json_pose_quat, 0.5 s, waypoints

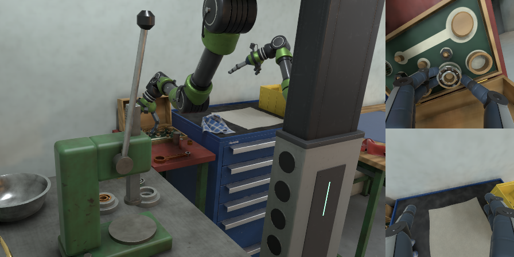R 627 -299 1192, 76 -9 -64, -12 -99 0, 126, tips 0 -75 146, 12 74 147, -12 74 147. L 675 200 932, -1 -3 -100, 49 87 -3, 38, tips 0 28 145, 12 -27 147, -12 -27 146. Base. Camera -764 840 1489, 80 -50 -33, -51 -86 6
{"right": {"position": [0.627, -0.299, 1.192], "rotation": [0.026, 0.905, -0.053, 0.422], "gripper": 0.126, "thumb": [0.000, -0.075, 0.146], "index": [0.012, 0.074, 0.147], "middle": [-0.012, 0.074, 0.147]}, "left": {"position": [0.675, 0.200, 0.932], "rotation": [0.001, -0.255, -0.967, 0.013], "gripper": 0.038, "thumb": [0.000, 0.028, 0.145], "index": [0.012, -0.027, 0.147], "middle": [-0.012, -0.027, 0.146]}, "base": [0.000, 0.000, 0.000]}

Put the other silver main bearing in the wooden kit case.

{"right": {"rotation": [0.025, 0.904, -0.054, 0.423]}, "left": {"position": [0.675, 0.201, 0.931], "rotation": [0.000, -0.251, -0.968, 0.016], "gripper": 0.041, "thumb": [0.000, 0.030, 0.145], "index": [0.012, -0.030, 0.147], "middle": [-0.012, -0.030, 0.146]}}
